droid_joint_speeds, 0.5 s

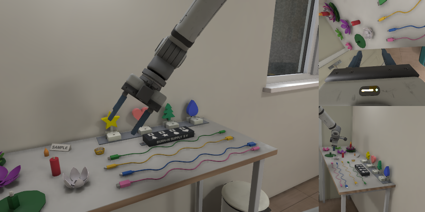R joints -32 22 114 57 40 -3, 453 382 170, -4 61 -79, -18 -78 -60, 60. Torso joints 454. Camera -40 432 339, 93 -28 -25, -29 -96 -2

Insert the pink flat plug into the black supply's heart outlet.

[0.00, 0.16, 0.14, 0.50, 0.00, 0.55, 0.46, 0.000]
